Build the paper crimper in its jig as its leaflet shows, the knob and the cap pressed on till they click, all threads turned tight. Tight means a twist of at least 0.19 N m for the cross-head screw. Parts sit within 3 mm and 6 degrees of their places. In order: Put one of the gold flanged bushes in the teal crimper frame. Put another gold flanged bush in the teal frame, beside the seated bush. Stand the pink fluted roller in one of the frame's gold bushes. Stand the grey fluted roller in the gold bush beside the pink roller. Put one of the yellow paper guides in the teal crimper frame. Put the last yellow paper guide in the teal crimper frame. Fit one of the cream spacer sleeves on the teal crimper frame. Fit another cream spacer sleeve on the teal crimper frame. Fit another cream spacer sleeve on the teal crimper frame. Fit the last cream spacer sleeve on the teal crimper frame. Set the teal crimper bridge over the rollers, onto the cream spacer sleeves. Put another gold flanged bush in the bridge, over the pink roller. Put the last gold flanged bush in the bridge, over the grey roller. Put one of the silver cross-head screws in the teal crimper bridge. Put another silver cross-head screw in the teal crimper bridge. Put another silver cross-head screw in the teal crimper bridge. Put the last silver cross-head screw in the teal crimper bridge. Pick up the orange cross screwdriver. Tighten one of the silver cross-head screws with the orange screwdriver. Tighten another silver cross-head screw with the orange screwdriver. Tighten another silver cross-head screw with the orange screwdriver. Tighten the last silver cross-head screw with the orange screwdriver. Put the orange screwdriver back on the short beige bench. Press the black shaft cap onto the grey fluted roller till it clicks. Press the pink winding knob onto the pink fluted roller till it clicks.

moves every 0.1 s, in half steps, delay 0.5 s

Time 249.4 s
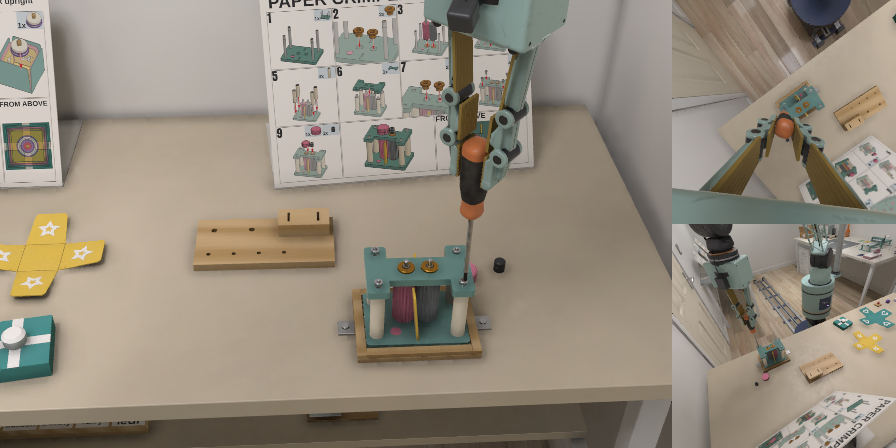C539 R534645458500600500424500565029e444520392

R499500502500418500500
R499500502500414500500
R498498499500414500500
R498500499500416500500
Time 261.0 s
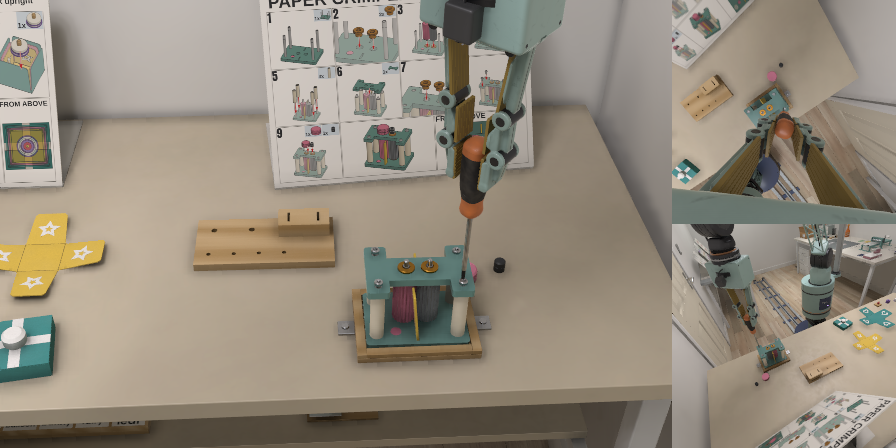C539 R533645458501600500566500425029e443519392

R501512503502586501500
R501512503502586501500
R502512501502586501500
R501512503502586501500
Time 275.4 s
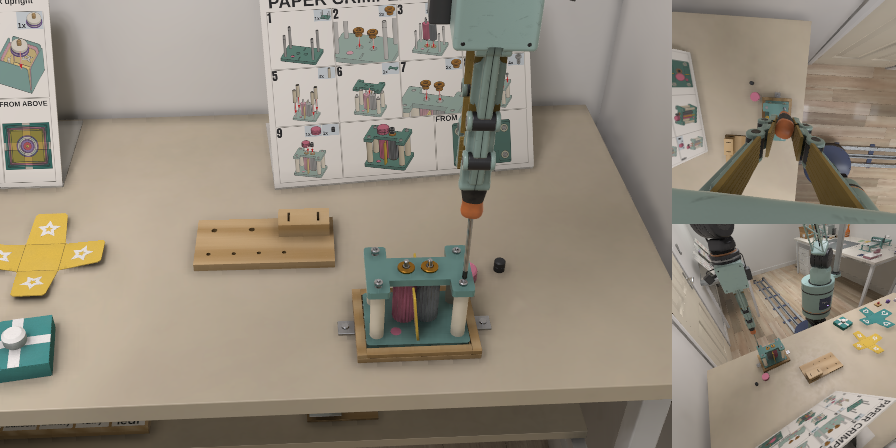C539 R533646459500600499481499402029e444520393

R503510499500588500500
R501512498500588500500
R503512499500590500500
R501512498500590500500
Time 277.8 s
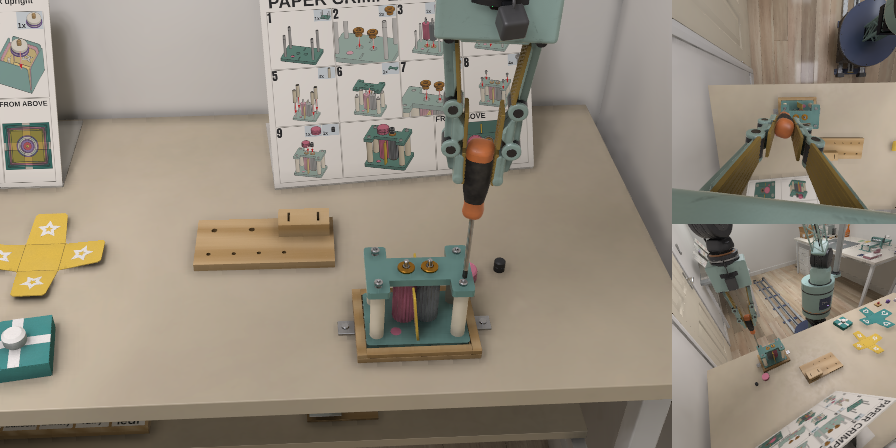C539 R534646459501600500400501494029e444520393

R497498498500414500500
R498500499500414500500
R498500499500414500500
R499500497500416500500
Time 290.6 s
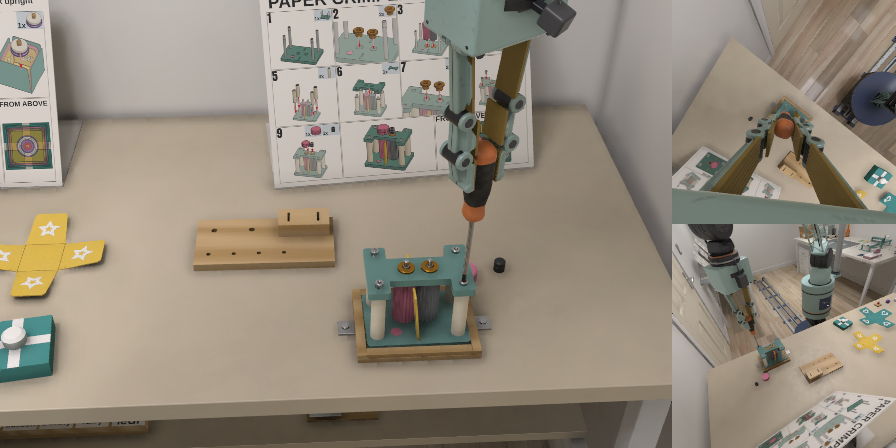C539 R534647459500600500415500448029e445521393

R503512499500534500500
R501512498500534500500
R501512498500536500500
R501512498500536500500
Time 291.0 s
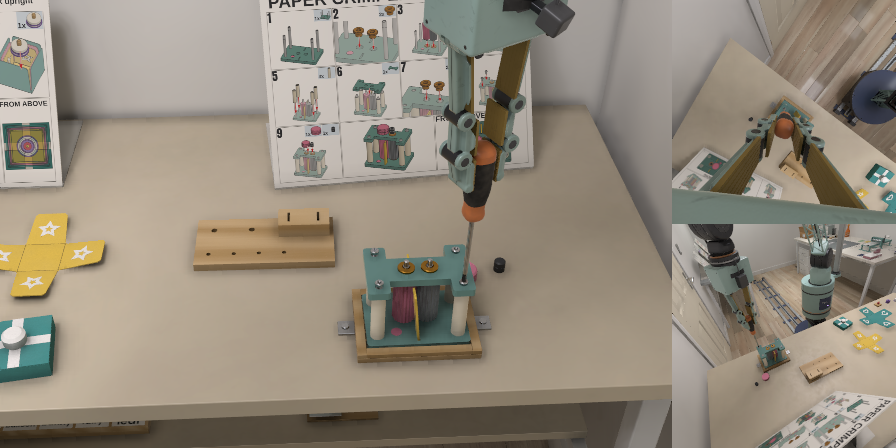C539 R534647459500600500412500453029e445521393

R501512498500532500500
R500512500500522500500
R500512500
hold
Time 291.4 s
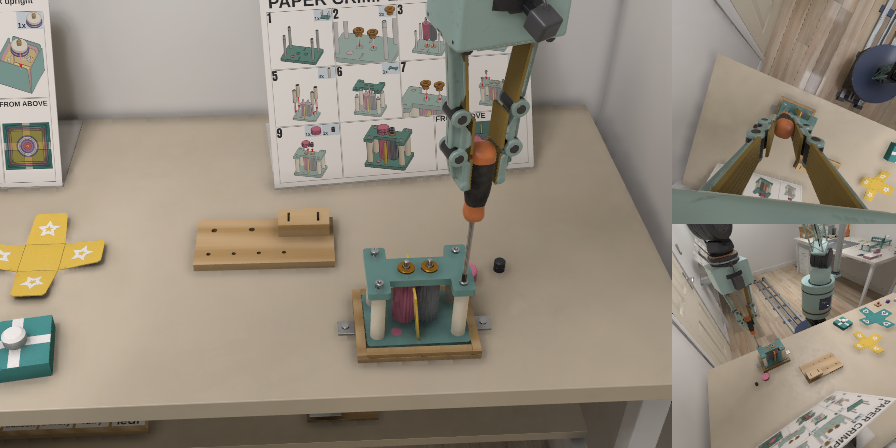C539 R534647459500600500403500475029e445521393

hold
R500512500500514500500
R500512500500528500500
R501512498500534500500
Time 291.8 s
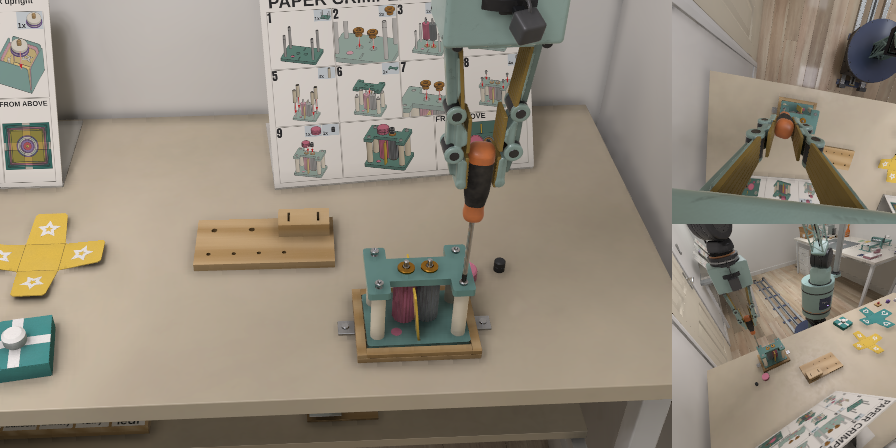C539 R534647459500600500400500493029e445521393

R501512498500534500500
R501512498500534500500
R501512498500534500500
R501512498500534500500
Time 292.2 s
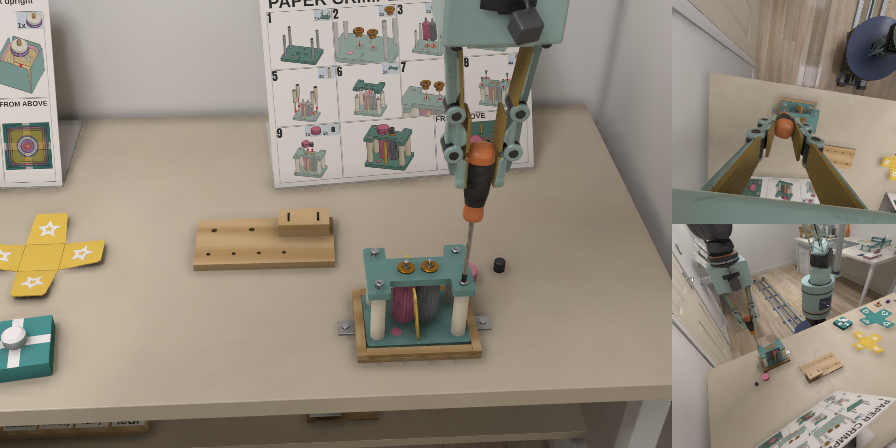C539 R534647459500600500400500499029e445521393

R501512498500532500500
R500512500500522500500
hold
hold
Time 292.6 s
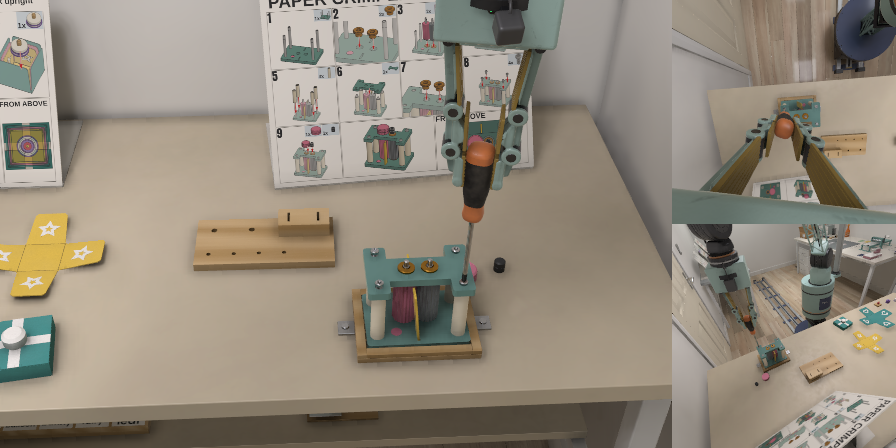C539 R534647459500600500402500522029e445521393

R500512500500514500500
R500512500500526500500
R500512500500530500500
R501512498500530500500
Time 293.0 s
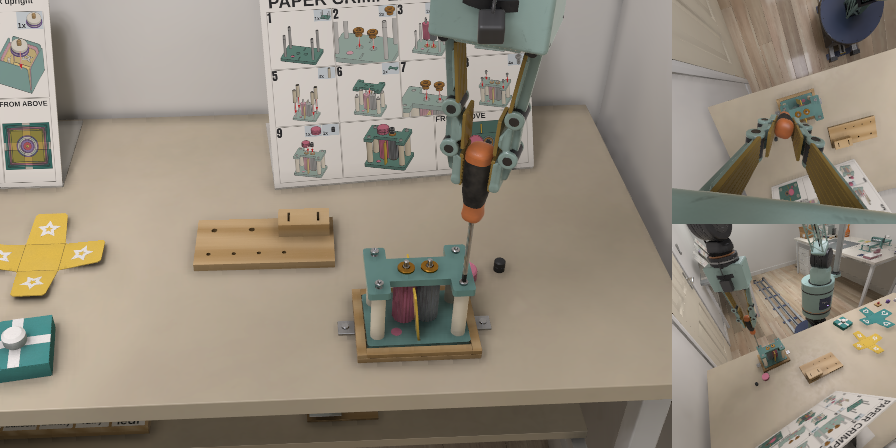C539 R534647458500600500408500539029e445521393

R501512498500530500500
R501512498500530500500
R500512500500520500500
hold
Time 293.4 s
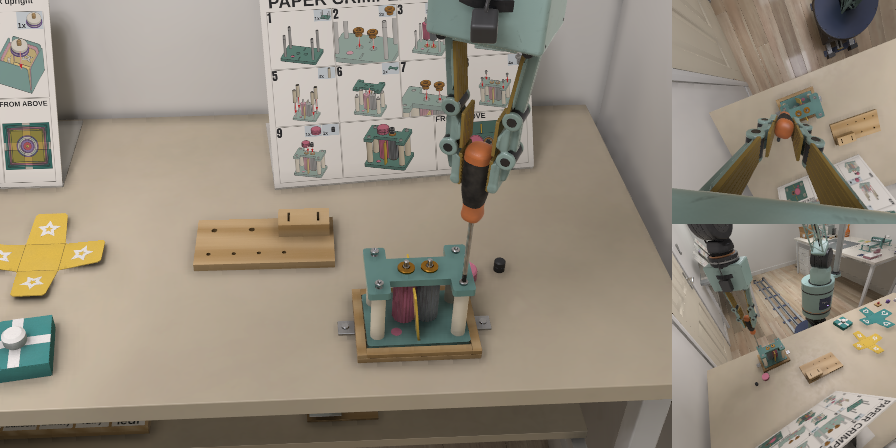C539 R534647458500600500413500549029e445521393

hold
R502506501
R502500501500494500500
R502498501500466500500
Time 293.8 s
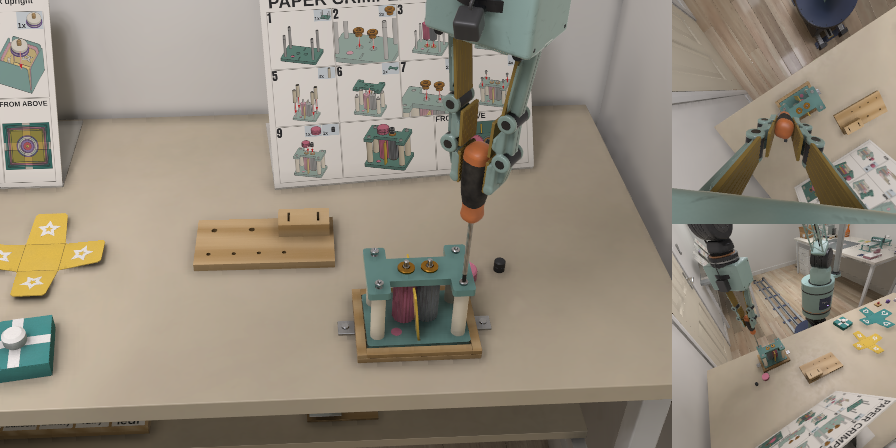C539 R534647458500600500424500565029e445521393

R499498502500436500500
R499498502500418500500
R499500502500414500500
R499500502500414500500
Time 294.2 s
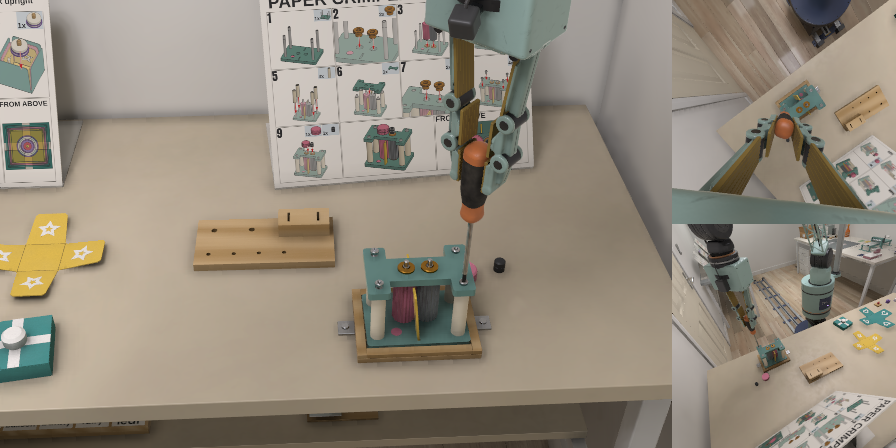C539 R534647458500600500423500564029e445521393

R499500502500414500500
R499500502500414500500
R499500502500414500500
R497500501500416500500
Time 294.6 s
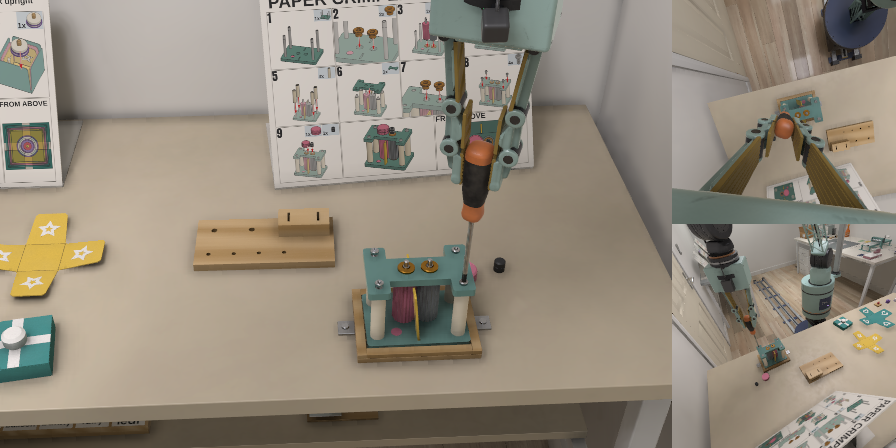C539 R534646459500600500401500517029e445521393

R497504501501430498500
R497512501501450498500
R500512500500482500500
R503512502500510500500
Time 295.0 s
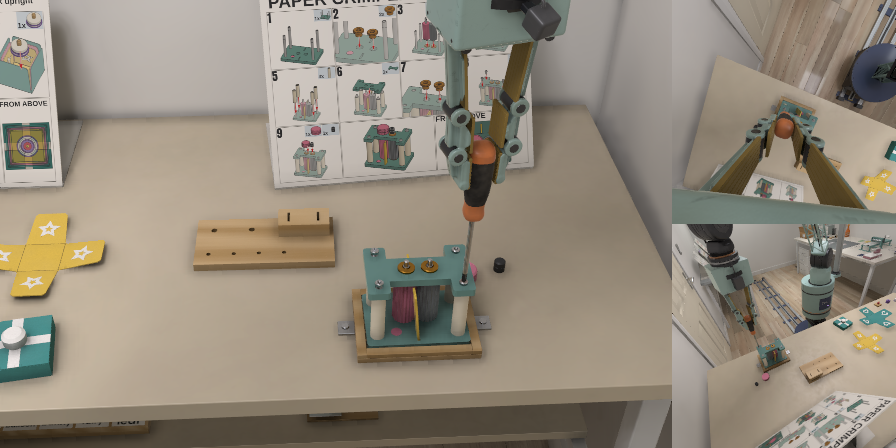C539 R534646459500600500410500456029e445521394

R502512501500528500500
R502512501500534500500
R502512501500534500500
R503512499500534500500
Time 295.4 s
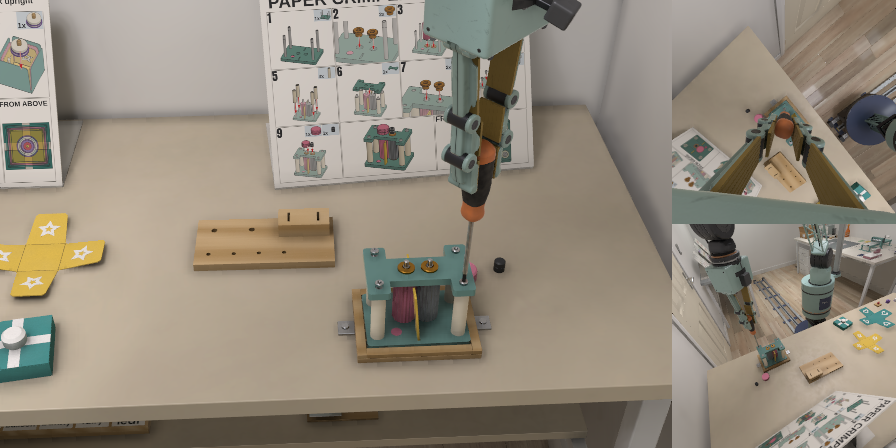C539 R533647459501600500431500428029e444520393

R501512498501536498500
R501512498501536498500
R500512500502526501500
R499512502502516501500
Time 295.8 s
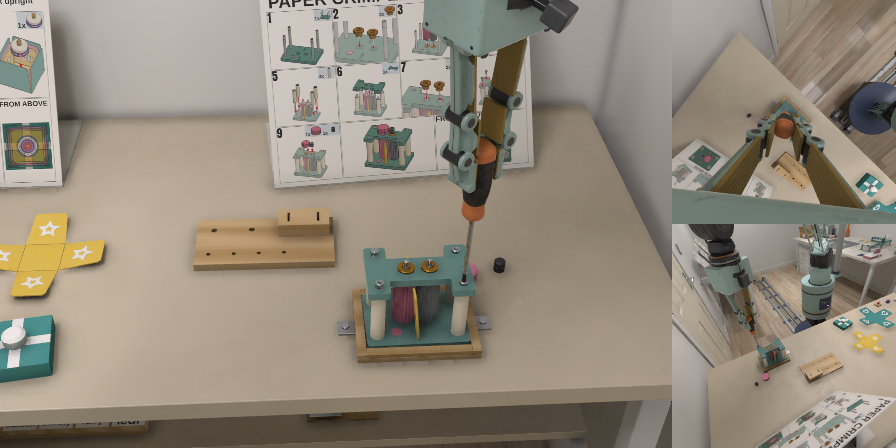C539 R534647459500600499418500443029e445521394

hold
hold
R503512499500518500500
R503512499500532500500
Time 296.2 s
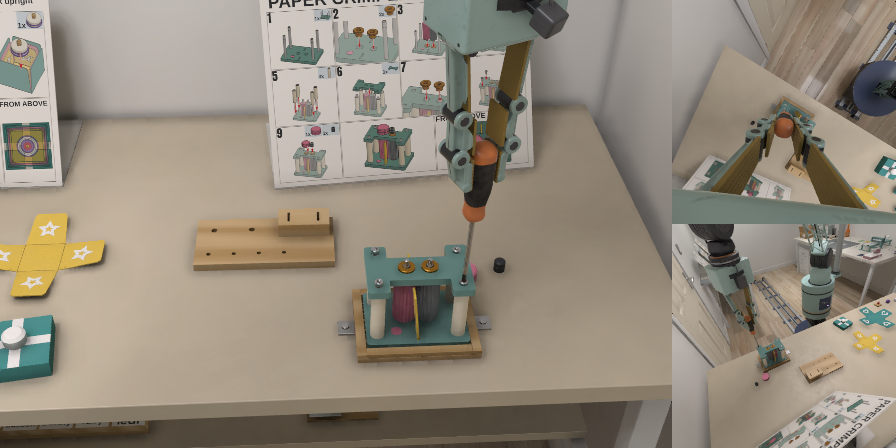C539 R534647459501600500408500460029e445521393

R503512499500540500500
R500512500500540500500
R500512500500538500500
R500512500501538498500
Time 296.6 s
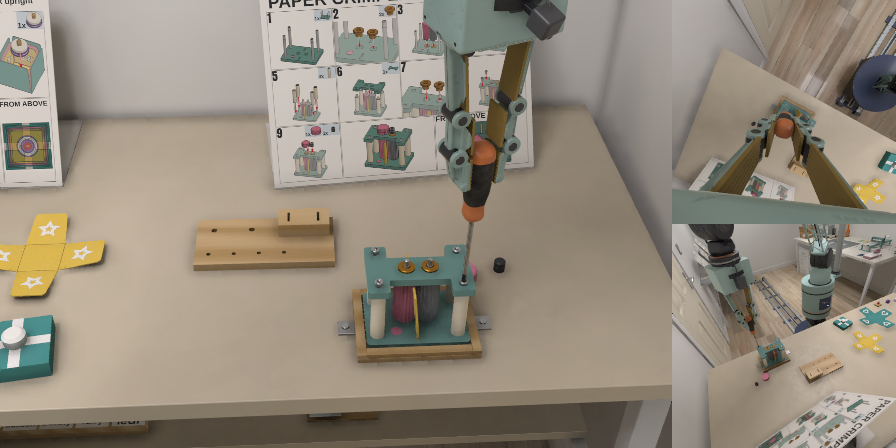C539 R534647459500600500407500463029e445521393

R501512498501538498500
R501512498501538498500
R503512499500530500500
hold
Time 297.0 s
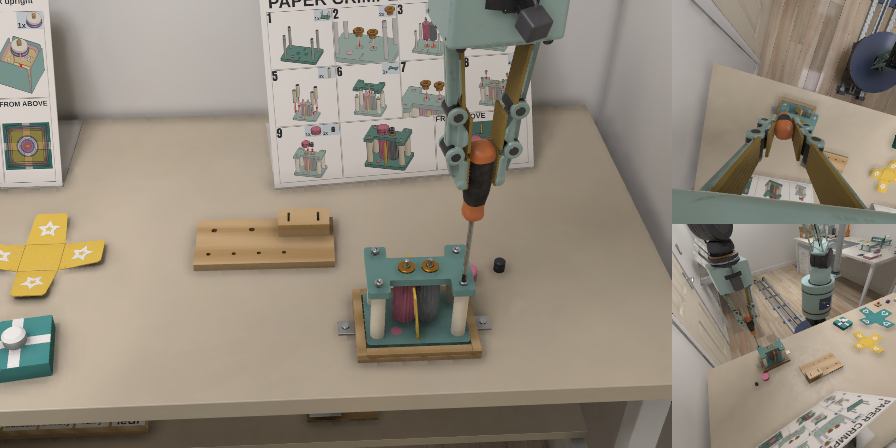C539 R534647459500600499401500487029e445521394

hold
hold
R500512500500496500500
R500512500500484500500
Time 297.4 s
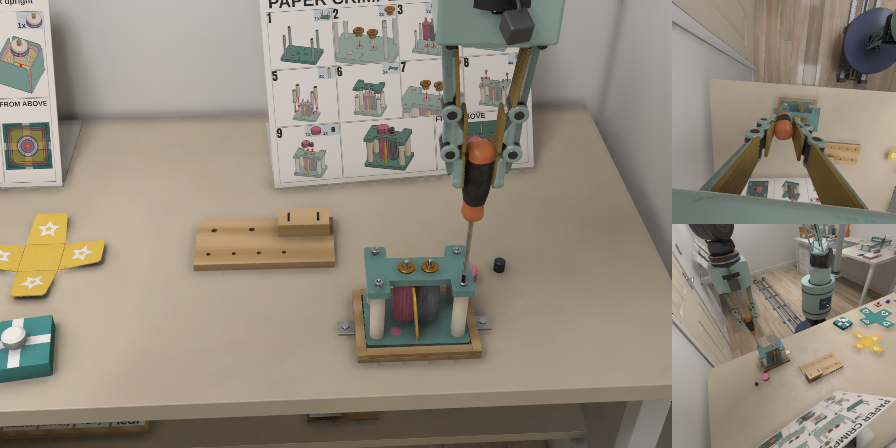C539 R534647459501600500400501505031e445521393

R500510500500486500500
R500506500
R502500501
R502494501
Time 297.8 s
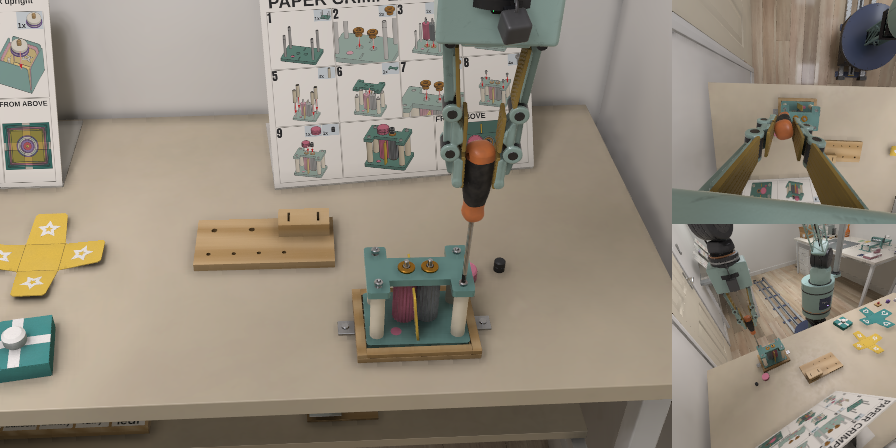C539 R534647459500600500400500504031e445521393

R500484500
R498478499501496498500
R494478499500472500500
R491486499500444500500
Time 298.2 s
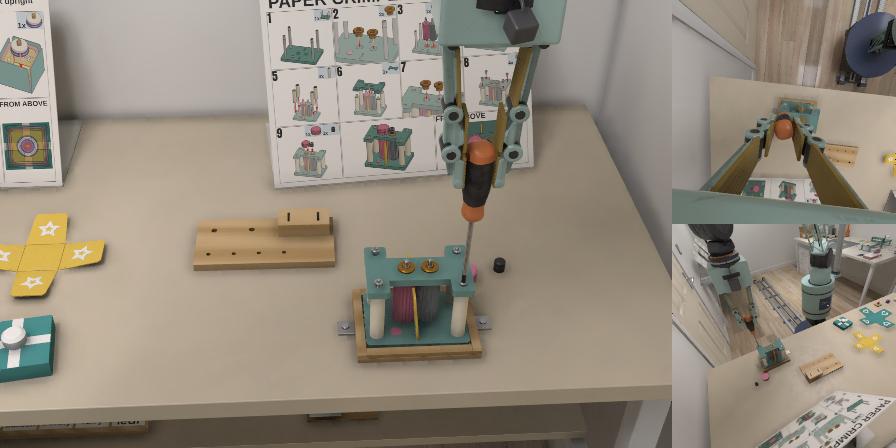C539 R534647459500600500400500498031e445521393

R488492500499428502500
R487496499499424502500
R487500499499422502500
R487500499500422500500
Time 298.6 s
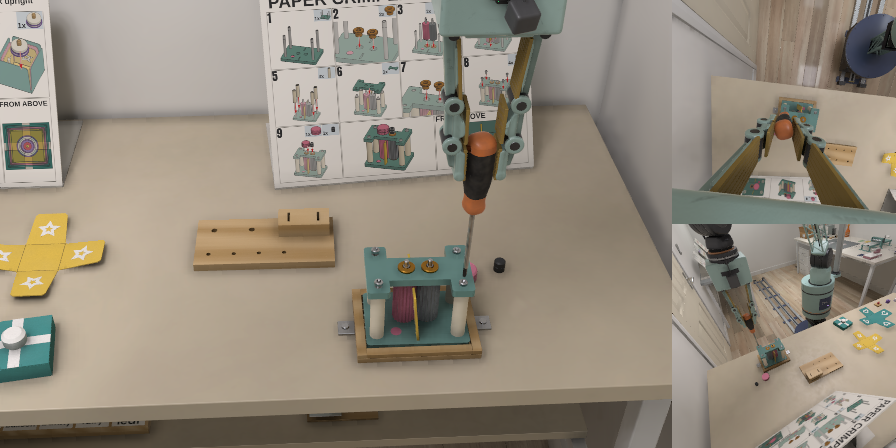C539 R534643459501600500400501490031e443519392

R486500501500422500500
R484498500500422500500
R485500498499422502500
R486498496499422502500
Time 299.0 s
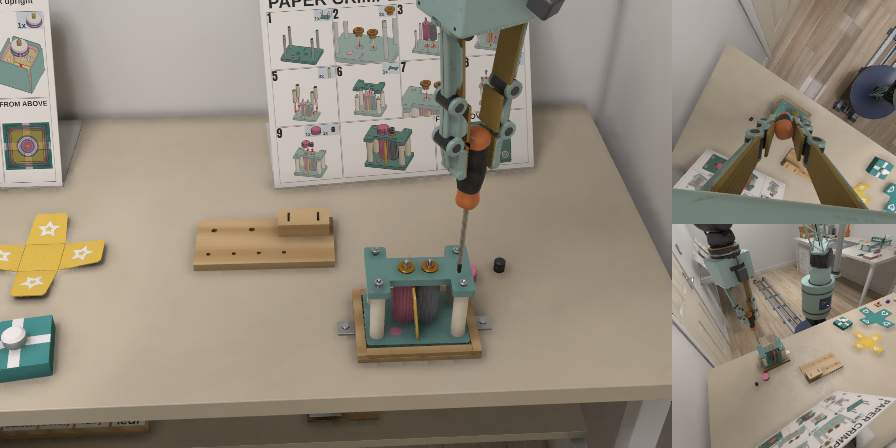C539 R531642458500600500419500441031e442518392

R487500499499422502500
R487500499499420502500
R487500499500420500500
R487500499502422501500
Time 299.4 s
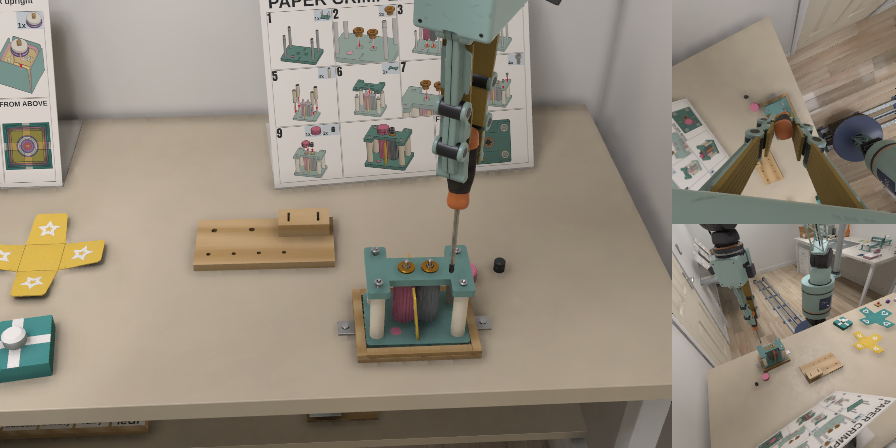C539 R528642458501600500464500407031e440517391

R485500498502422501500
R487500499500422500500
R485498498500420500500
R485498498500420500500
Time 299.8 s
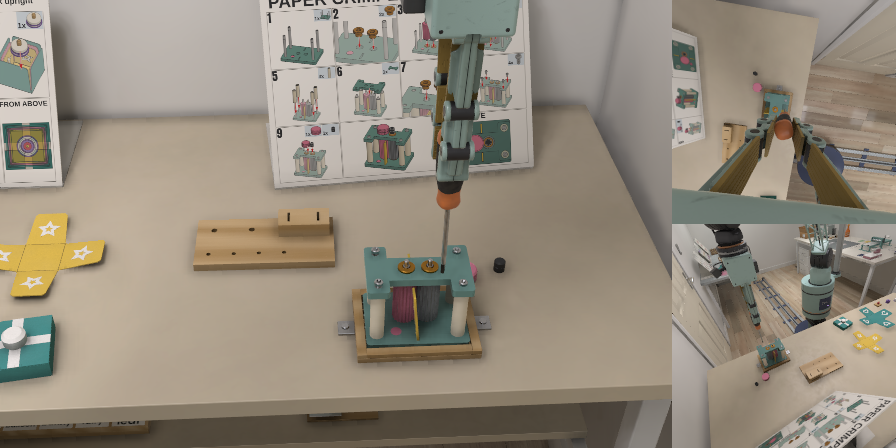C539 R525642458500600499520499402031e438516391

R487500499499420502500
R486500501499422502500
R486500501499422502500
R485498498500422500500
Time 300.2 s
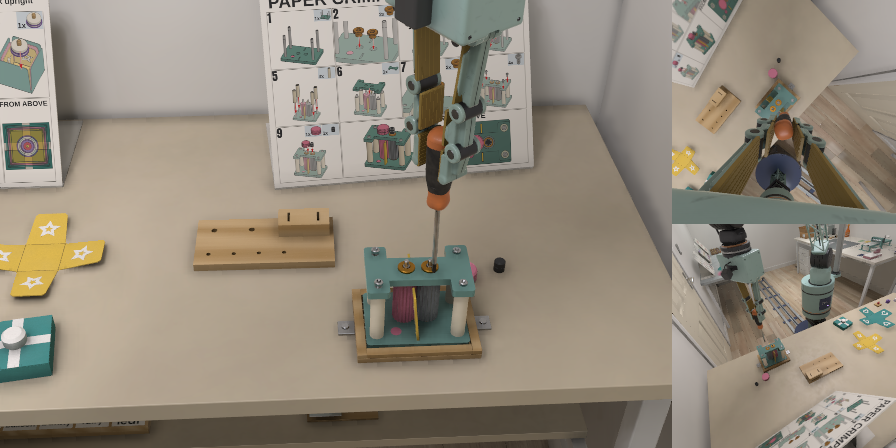C539 R522642458500600500570500428031e436514390

R487500499500422500500
R485500498500422500500
R487500499500420500500
R487498499500420500500
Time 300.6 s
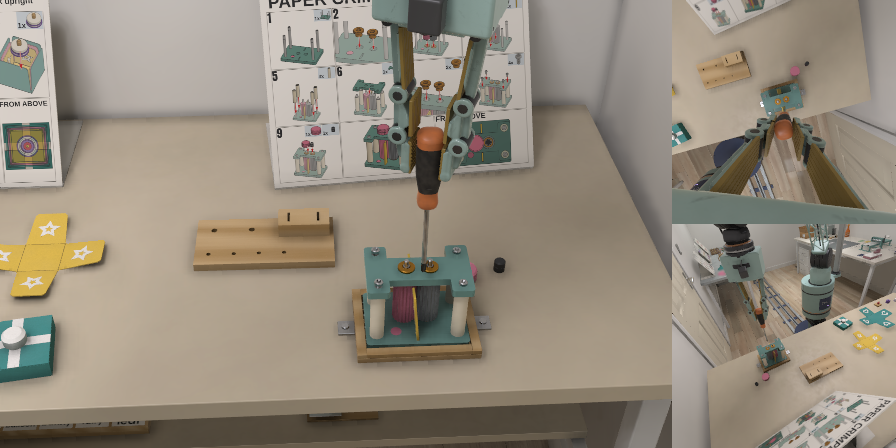C539 R519642458500600500597500477031e434513390

R487498499500422500500
R485500498500422500500
R485500498500420500500
R487500499499420502500
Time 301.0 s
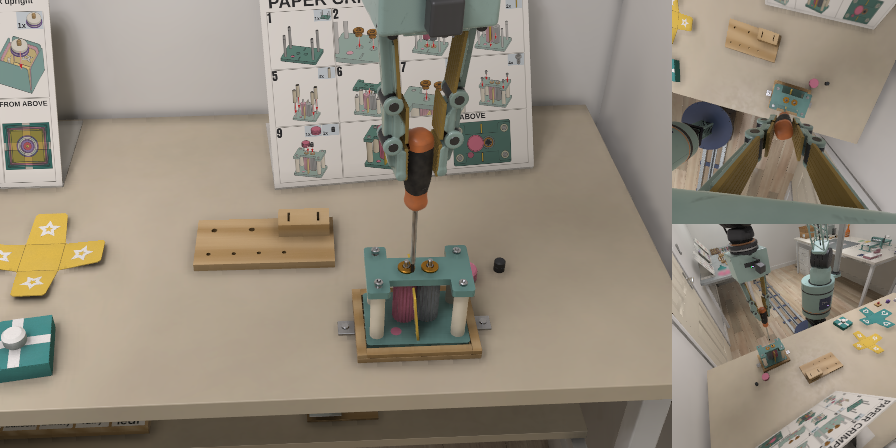C539 R517642457500600500594500534031e432512389

R487498499499422502500
R487500499501422503500
R485500498502422501500
R487500499502422501500
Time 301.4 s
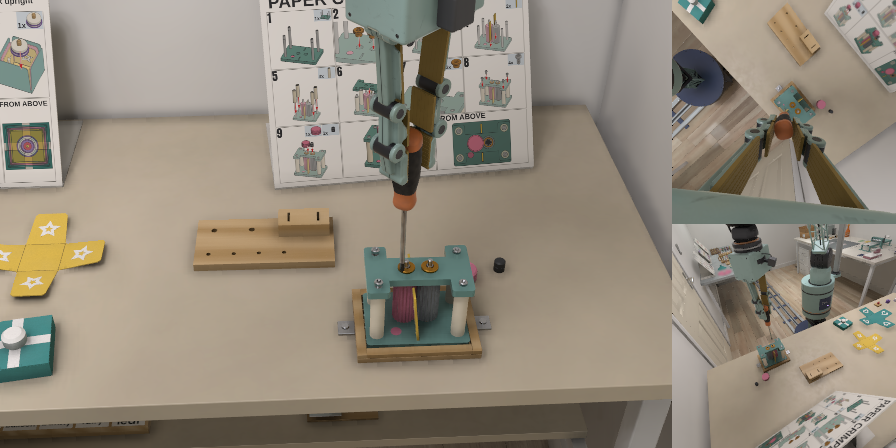C539 R514642457501600500561500579031e430510388

R484500500500422500500
R487502499500426500500
R491508499500448500500
R496510500500472500500
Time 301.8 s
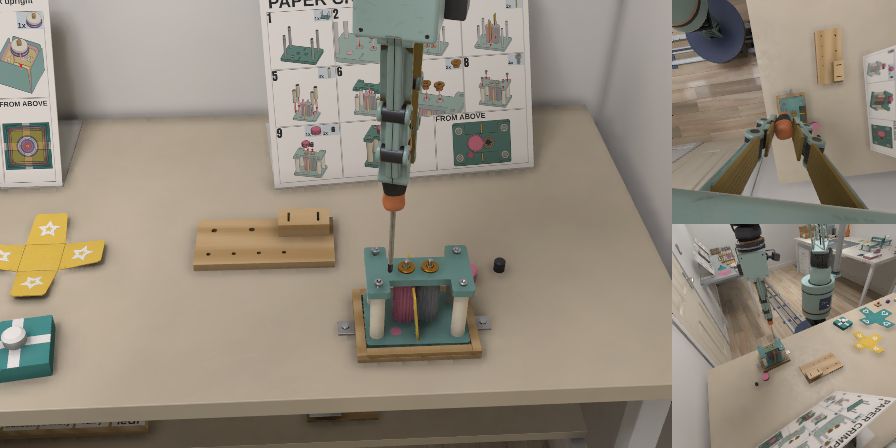C539 R511642457500600500509500600031e428509388

R497510501
hold
R500500500500498500500
hold
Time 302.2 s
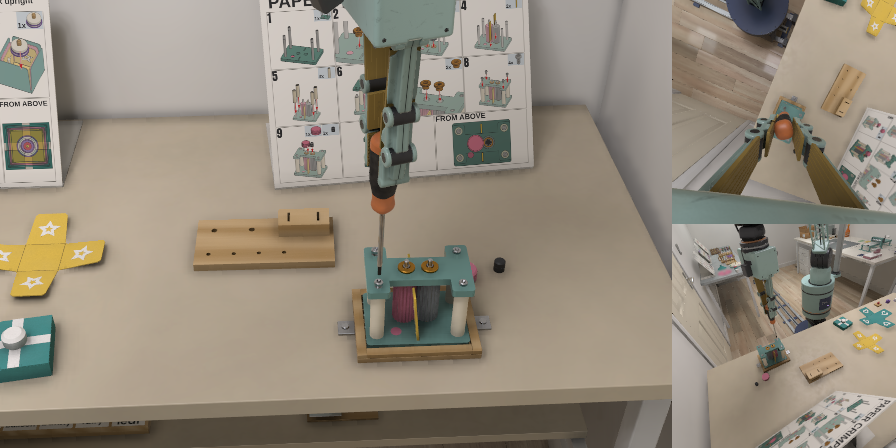C539 R508643457500600500460500592031e427508387

hold
R502502501
R502506501
R500510500
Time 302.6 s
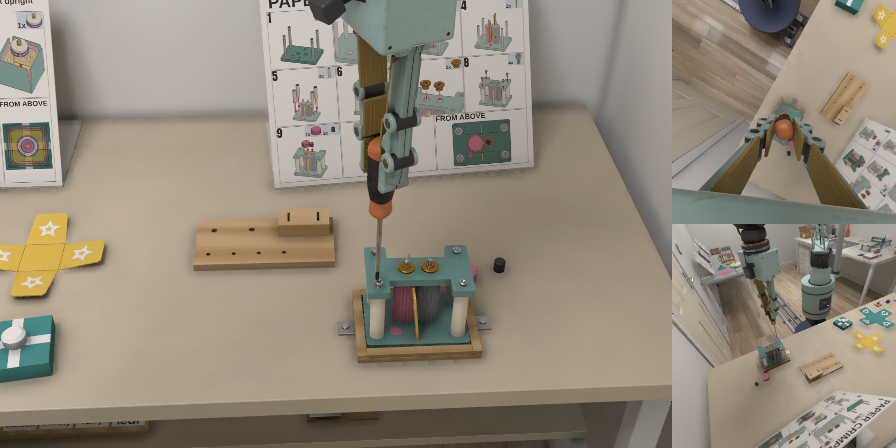C539 R508644457500600500456500590031e427509387

R500510500
R500506500
hold
hold
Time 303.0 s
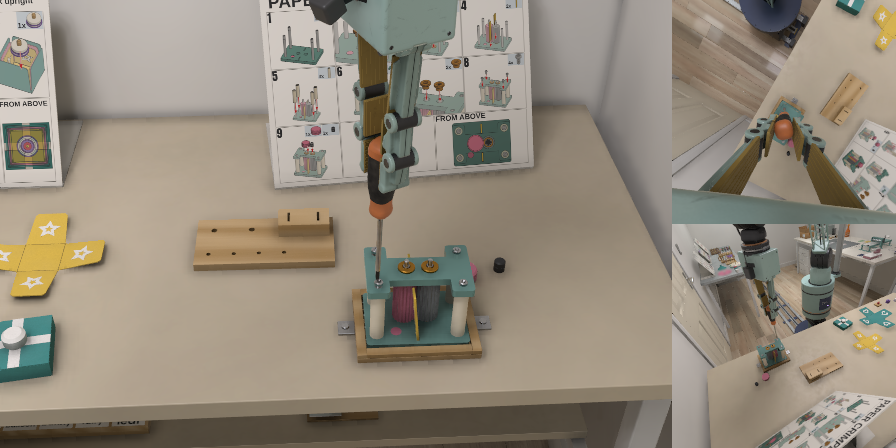C539 R508645457500600500455500590031e427509388

hold
R498508499500534500500
R498508499500568500500
R498508499500586500500
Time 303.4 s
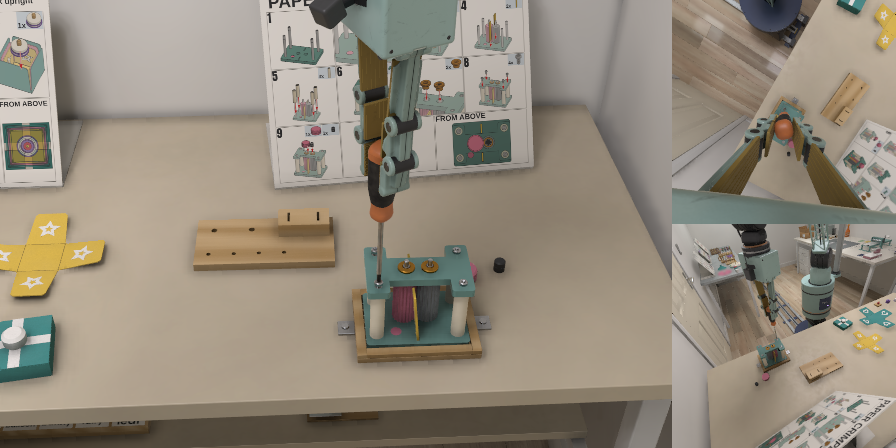C539 R508645457500600500456500590031e428509388

R498506499500586500500
R498506499500586500500
R497506501500586500500
R497506501500586500500
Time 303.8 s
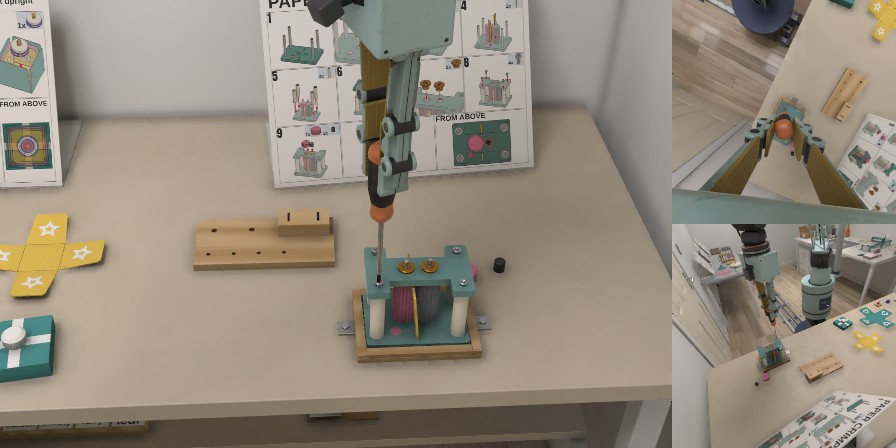C539 R508646457500600500477500597031e427509388

R497506501500586500500
R497506501502586501500
R499506502502586501500
R499506502502586501500
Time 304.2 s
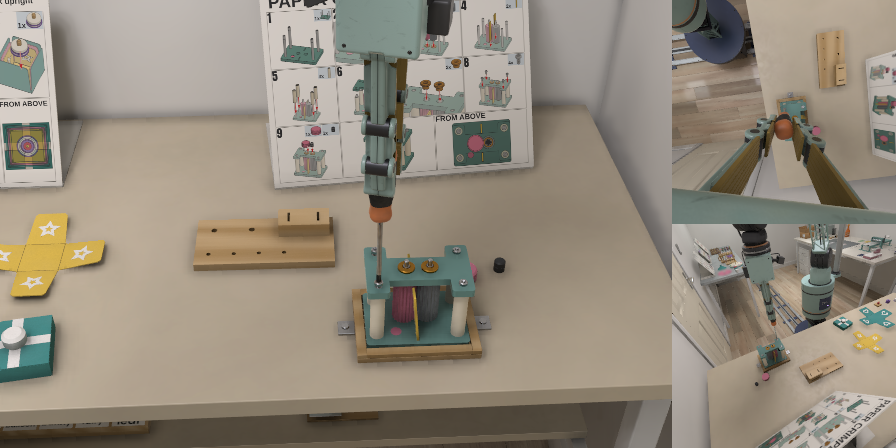C539 R508646456500600500537500593031e427509388

R499506502500586500500
R497506501500586500500
R499506502502586501500
R499506502502586501500
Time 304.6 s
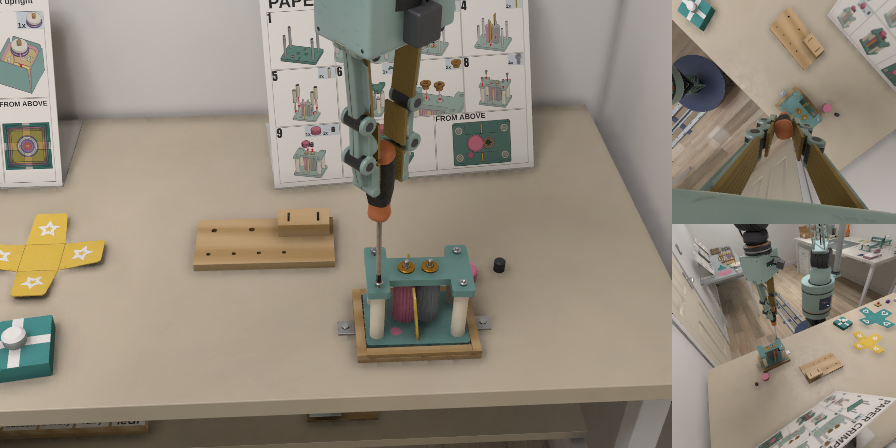C539 R507646457500600500584500554031e427509388

R501506503501586503500
R500506504501588503500
R499506502502588501500
R499506502502586501500
